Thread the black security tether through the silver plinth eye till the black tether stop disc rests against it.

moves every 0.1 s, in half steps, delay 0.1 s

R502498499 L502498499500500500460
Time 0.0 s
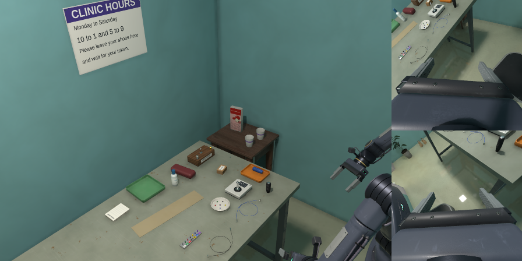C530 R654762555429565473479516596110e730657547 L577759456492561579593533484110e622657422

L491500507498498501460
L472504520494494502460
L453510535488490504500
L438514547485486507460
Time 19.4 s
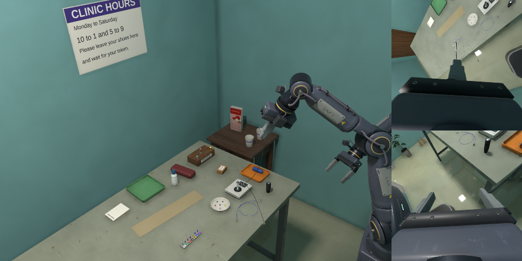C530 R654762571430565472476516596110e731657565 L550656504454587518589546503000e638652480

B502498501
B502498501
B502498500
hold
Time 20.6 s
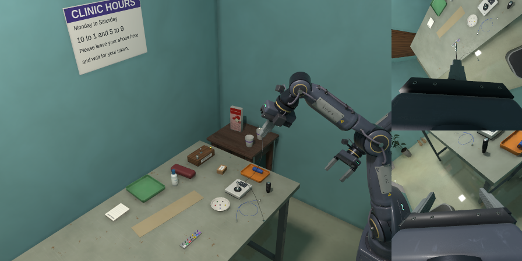C530 R654762573430565471476516596110e730657568 L550656505454587518589546503000e638652483

hold
hold
B501499500
hold
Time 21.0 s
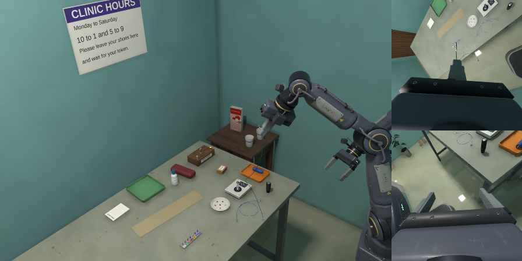C530 R654762575430565471476516596110e731657569 L550656507454587517589546503000e638652483

hold
B501499500
hold
B502498501
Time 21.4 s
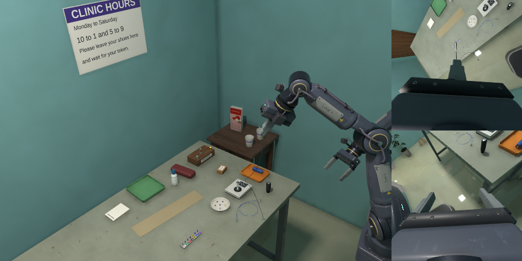C530 R654762575430565471476516596110e731657570 L550656507454587518589546503000e638652484

hold
B502498501
B503498501
B503497501
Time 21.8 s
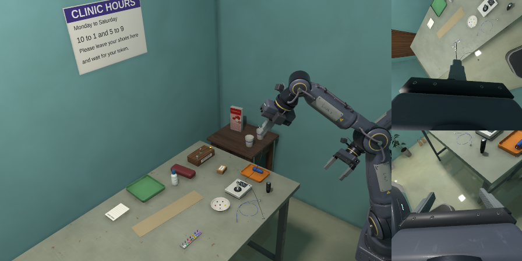C530 R654762576430565471476516596110e730657571 L550656508454587517589546503000e638652485

B503497501
B503497501
B503497501
B503496500
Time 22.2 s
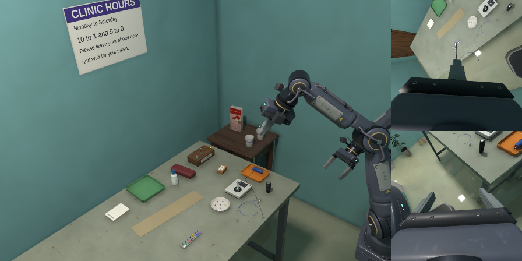C530 R654762578430565471475516596110e730657573 L550656509454587517589546504000e638652487

B504496500
B504496501
B504496501
B504496501
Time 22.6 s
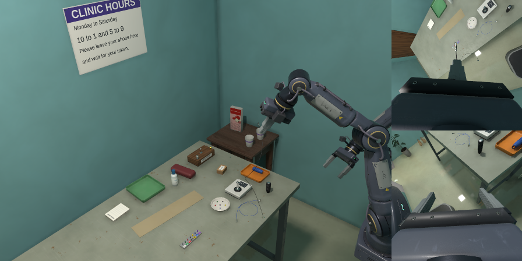C530 R654762580430565471475516596110e730657575 L550656511454587517589546504000e639652489

B504496501
B504496501
B504496501
B504496501
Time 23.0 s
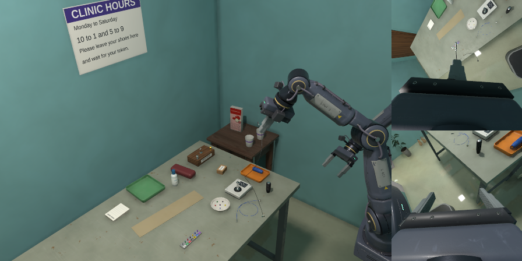C530 R654762582430565471475516595110e730657577 L551656513454587517589546504000e639652491

B504496501
B504496501
B504496501
B504496502
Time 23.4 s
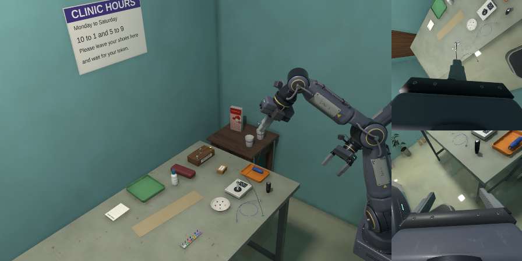C530 R654762584430565470475516595110e730657580 L551656515454587517589546504000e639652493

B504496502
B504497501
B504497501
B504496501
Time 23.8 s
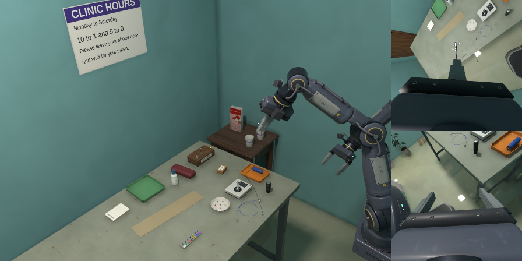C530 R653762586430565470474516595110e730657582 L551656517454587517589546505000e639652495

B503496501
B503497500
B503497501
B503497501
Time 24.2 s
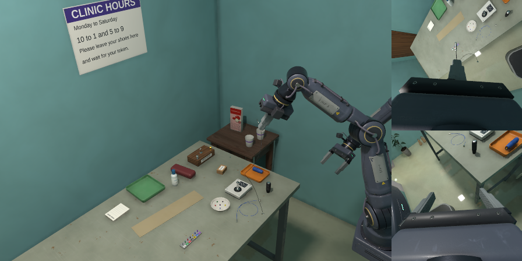C530 R653762588431565470474516595110e730657584 L551656518454587517589546505000e639652497

B503497501
B503497500
hold
B502498501
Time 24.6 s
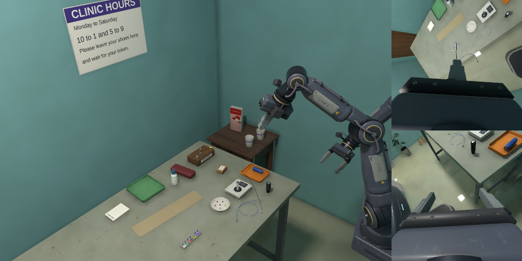C530 R653762589431565470474516595110e730657585 L551656520454587517589546505000e640652498

hold
B502498501
hold
B501499500
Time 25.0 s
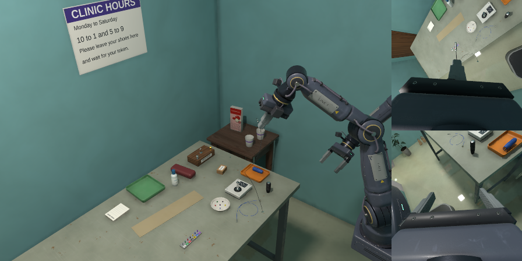C530 R653762590431565470474516595110e730657586 L551656520454587516589546505000e640652499

hold
B501499500
hold
B502499500
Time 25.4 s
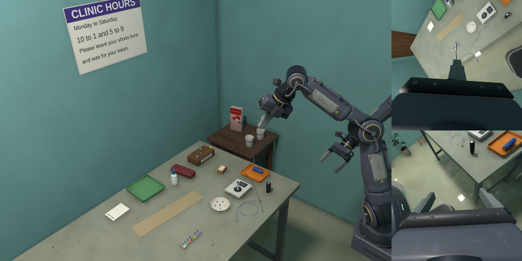C530 R653762591431565470474516595110e730657587 L551656520454587516589546505000e640652499

B503497501
B504496501
B504496501
hold
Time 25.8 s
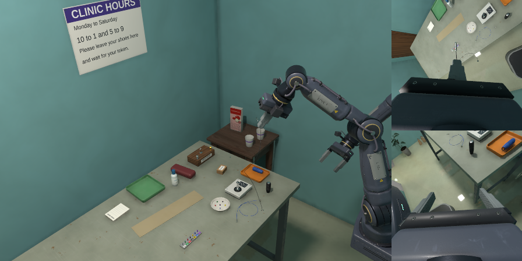C530 R653762592431565470474516595110e730657589 L551656522454587516589546505000e640652501

hold
hold
B500499500
hold
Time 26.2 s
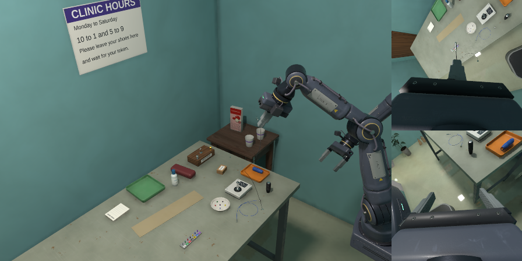C530 R653762593431565470474516595110e730657589 L551656522454587516589546505000e640652501

B501499501
B502499501
B502498501
B502498500
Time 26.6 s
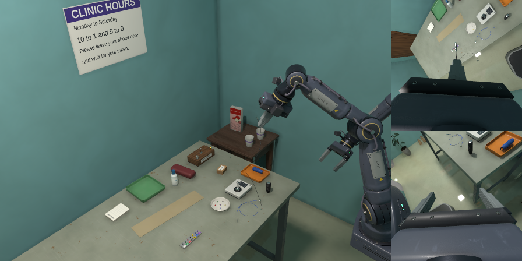C530 R653762593431565469473516595110e730657590 L551656523454587516589546506000e640652502

B503497500
hold
B503497501
B503497501
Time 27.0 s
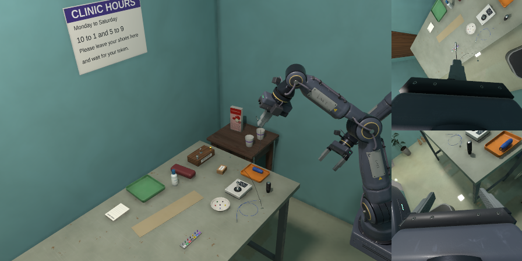C530 R653762595431565469473516595110e730657591 L551656524454587516589546505000e640652503

B503497501
B503497501
B504496501
B504496501
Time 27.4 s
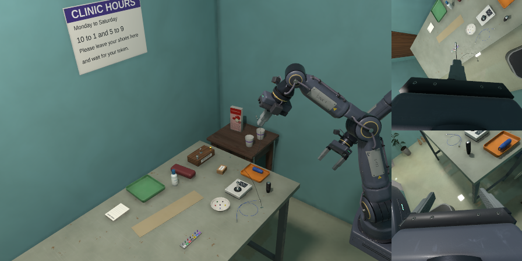C530 R653762596431565469473516595110e730657593 L551656525454587516589546506000e640652505

B504496501
B504497501
B504496501
B504496501
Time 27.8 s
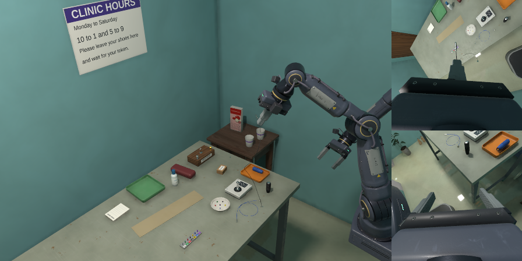C530 R653762598431565469473516595110e729657596 L551656527454587516589546506000e640652507

B504496501
B504496501
B504496501
B504496501
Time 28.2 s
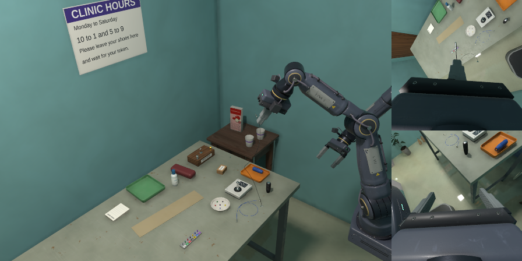C530 R653762601431565469472516595110e729657598 L551656529454587516589546506000e640652509

B504496501
B504496501
B504496501
B504496501
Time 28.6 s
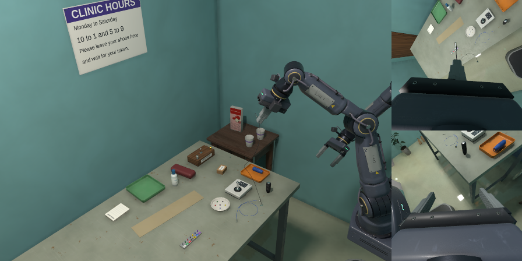C530 R653762603431565469472516595110e729657600 L552656531454587516589546507000e640652511

B504496501
B504496501
B503497501
B503497501
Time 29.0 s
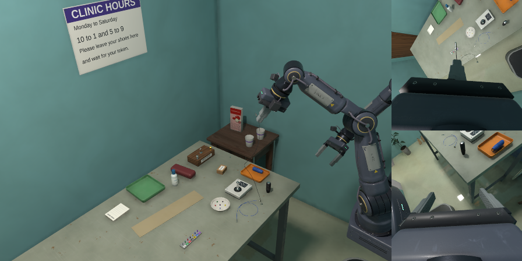C530 R652762605431565468472516595110e729657603 L552656533454587516589546507000e641652513

B503497501
B503497501
B503497501
B503497501
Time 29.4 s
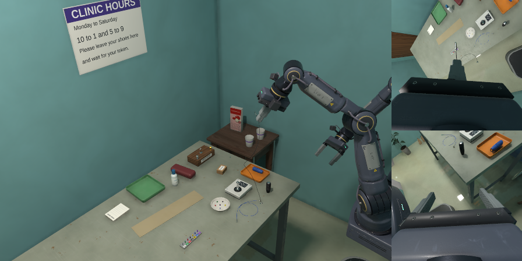C530 R652762606431565468472516595110e729657604 L552656534454587515589546507000e641652515

B503497501
hold
B502498500
hold
